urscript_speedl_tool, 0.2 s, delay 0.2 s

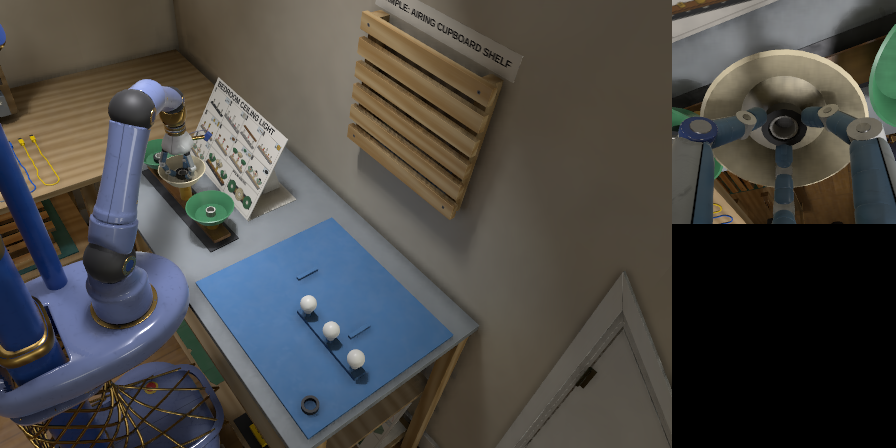R -388 1061 1270, 0 100 0, -16 0 -99, 37, tips 0 -27 146, 23 13 146, -22 13 146. Base. Camera 1200, 6 70 71, 100 -8 0

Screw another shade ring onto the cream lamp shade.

speedl(in_tool([0.001, -0.003, -0.001, -0.01, 0.00, 1.64]), a=5)
rq_move(215)
set_thumb([0.000, 0.013, -0.005])
set_index([-0.013, -0.016, -0.008])
set_middle([0.017, -0.008, -0.012])
set_base([0.000, 0.000, 0.00])
